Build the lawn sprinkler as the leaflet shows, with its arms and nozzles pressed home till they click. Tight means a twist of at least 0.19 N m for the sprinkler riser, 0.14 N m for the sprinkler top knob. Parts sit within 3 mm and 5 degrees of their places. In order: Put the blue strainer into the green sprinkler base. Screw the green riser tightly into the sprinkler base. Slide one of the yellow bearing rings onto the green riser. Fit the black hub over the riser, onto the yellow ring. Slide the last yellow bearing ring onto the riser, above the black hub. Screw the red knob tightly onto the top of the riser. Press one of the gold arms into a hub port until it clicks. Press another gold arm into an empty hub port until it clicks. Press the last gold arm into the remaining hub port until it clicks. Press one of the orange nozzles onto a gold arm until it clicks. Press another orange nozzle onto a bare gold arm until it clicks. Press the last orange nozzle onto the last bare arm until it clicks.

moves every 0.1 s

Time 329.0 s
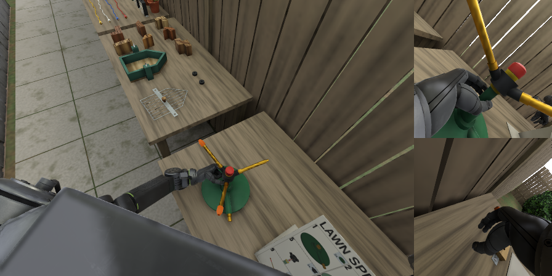C556 R654677229499600501573501432029t513519605i520560605m505560606r491534555l482533550e625571205 L519669312586504449449501414016t513475604i521447605m505446605r491464547l482465543e434624268

R541498434499500499500
R541498434
R541498434
R540498436
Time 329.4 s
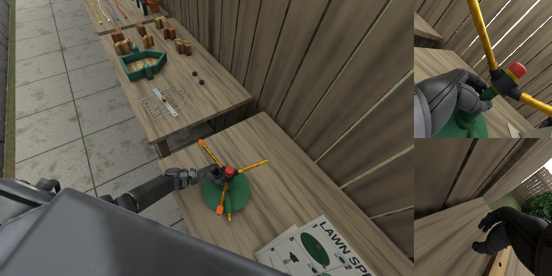C556 R669677207500600500573500432029t513519605i520560605m505560606r491534555l482533550e624567199 L519669312586504449449501414016t513475604i521447605m505446605r491464547l482465543e434624269

R536498442
R529498453
R520498468
R511498481
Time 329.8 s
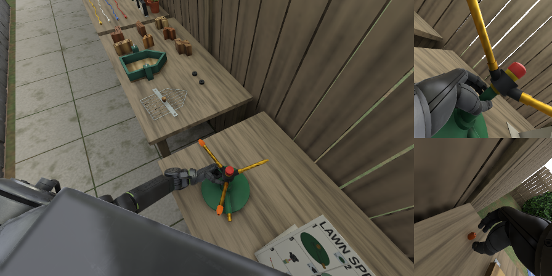C556 R681676189500600500573500432029t513519605i520560605m505560606r491534555l482533550e624569198 L519669312586504449449501414016t513475604i521447605m505446605r491464547l482465543e434624269

R505499490
hold
hold
hold
hold
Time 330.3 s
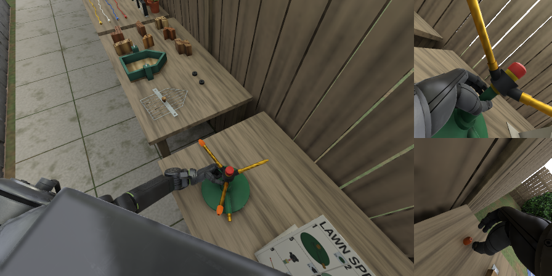C556 R682676187500600500573500432029t513519605i520560605m505560606r491534555l482533550e623570198 L519669312586504449449501414016t513475604i521447605m505446605r491464547l482465543e434624269

hold
hold
R497498500
hold
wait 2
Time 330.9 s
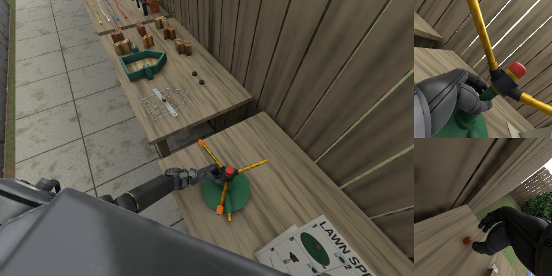C556 R682676187500600500573500432029t513519605i520560605m505560606r491534555l482533550e623570198 L519669312586504449449501414016t513475604i521447605m505446605r491464547l482465543e434624269

R499508499e499510508
R499517499501500500500
R499523500
R499523500t500503500i500498500m500497500
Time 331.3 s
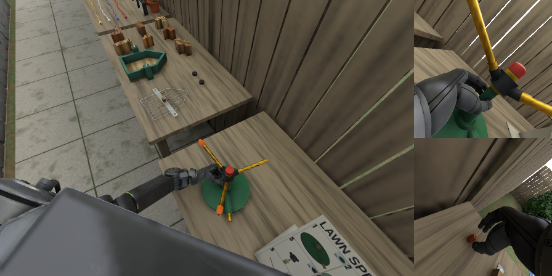C556 R682682187500600501573501432029t513519605i520560605m505560606r491534555l482533550e622575200 L519668312586504449449501414016t513475604i521447605m505446605r491464547l482465543e434624269

R498519499t500506500i500495500m500495500
R498515499m500495500
R499509499t500505500i500495500m500494500
R499503499500499500500t500504500i500495500m500494500
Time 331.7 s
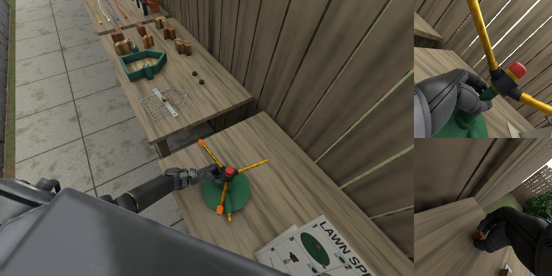C556 R682687187500600501573501432017t513525605i520554605m505554606r491534555l482533550e620583203 L519668312586504449449501414016t513475604i521447605m505446605r491464547l482465543e434624269

Rt500505500i500495500m500494500
R499499500500500500500t500505500i500495500m500494500
Rt500500499m500499500
Rt500505498i499498499m500498498
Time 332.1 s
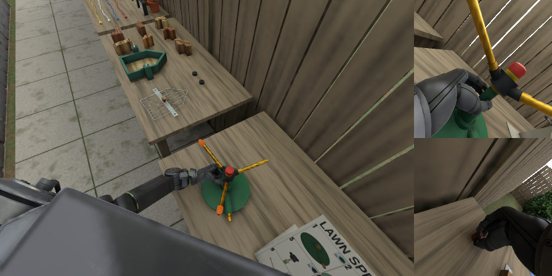C556 R682687187499600500573501432012t513525605i520550606m505550606r491534555l482533550e620584203 L519668312586504449449501414016t513475604i521447605m505446605r491464547l482465543e434624269

Rt501511496i499497498m500496497r500500498l500500498
R498499499t501513496i499497498m500495497l501500498
Ri499496499r500500497
Rt501510497l501501498
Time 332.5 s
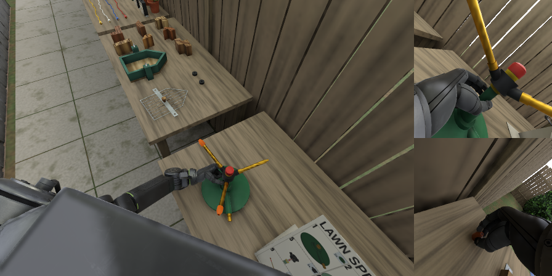C556 R682688187499600500574501432010t513528604i520551605m505549605r491533553l482533548e620584203 L519668312586504449449501414016t513475604i521447605m505446605r491464547l482465543e434624269

R498497500i499495498r500500498
R498490500r500500498l500500498
R496483502501502501500
R487482511503505507500i499495499m500496499r500500498l500500498
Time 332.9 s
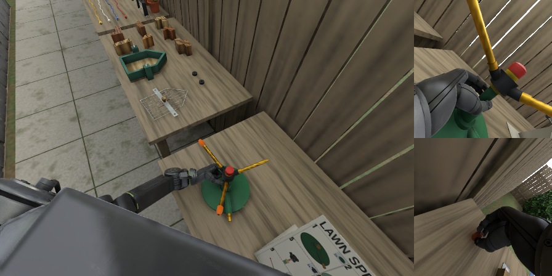C556 R682684187499600501573501431010t513528604i520551605m505549605r492533551l482533546e621580202 L519668312586504449449501414016t513475604i521447605m505446605r491464547l482465543e434624269

R475486523506508514500
R464490539508506523500r500501498l500501498
R458491551509502529500
R454492559509493533500
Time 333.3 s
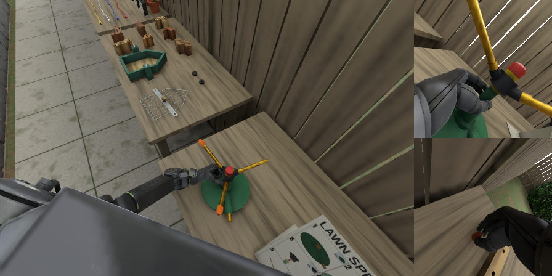C556 R669681201473596510565525428010t513528604i520551605m505549605r492534549l482534544e624572201 L519668312586504449449501414016t513475604i521447605m505446605r491464547l482465543e434624269

R452493563509484535500r500501498l500501499
R450494563509474533500
R448493562509466531500
R446488560510462525500
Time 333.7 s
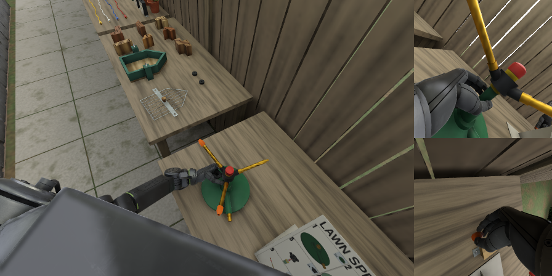C556 R651679223437578503568557453010t513528604i520551605m505549605r492535547l482535543e624571203 L519668312586504449449501414016t513475604i521447605m505446605r491464547l482465543e434624268

R445483558511460520500
R444477556511460515500e504488507
R444472555512460510500e504487505
R444467554512460506500
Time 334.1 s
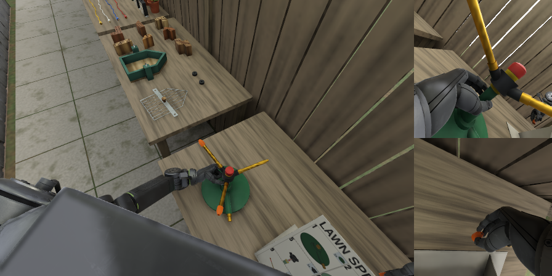C556 R632671241429568480570572495010t513528604i520551605m505549605r492535547l482535543e625568205 L519669312586504449449501414016t513475604i521447605m505446605r491464547l482465543e434624268

R445464552513460503500
R447462553514461500500
R448461553515462498500
R449463555516463498500
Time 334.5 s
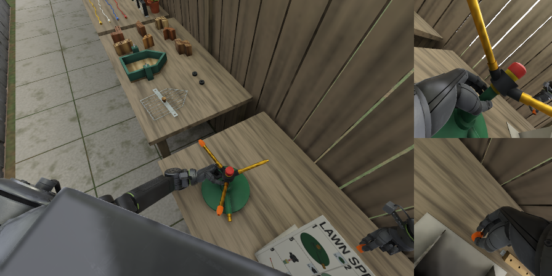C556 R615658259444573460562568538010t513528604i520551605m505549605r492535547l482535543e626565206 L519669312586504449449501414016t513475604i521447605m505446605r491464547l482465543e434624268

R449467556517464500500
R449474558517467505500
R449481559517470510500
R448488558517475517500
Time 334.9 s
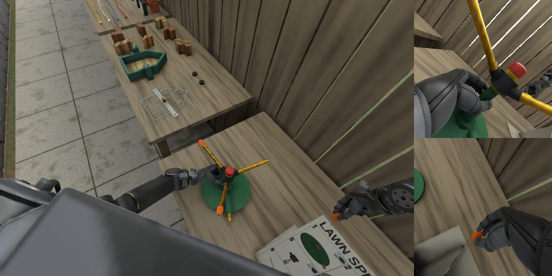C556 R598650280456578456536560572010t513528604i520551605m505549605r492535547l482535543e626569214 L519669312586504449449501414016t513475604i521447605m505446605r491464547l482465543e435624268

R447491558517480523500e493521538
R447491556514486529500
R448488557512491533500 Lt503481493i497513495
R450485557510496535500
